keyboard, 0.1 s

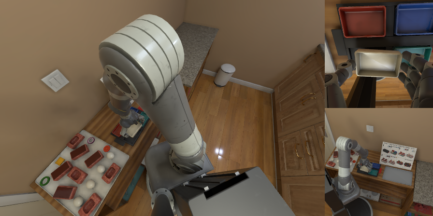R -200 711 307, 0 100 1, 52 -1 86, 107, tips 0 -68 176, 30 63 178, 0 63 178, -30 63 178. Base. Camera 789, 0 84 55, 100 0 0

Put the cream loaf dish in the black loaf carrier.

> a2 f4 s7 q1 x15
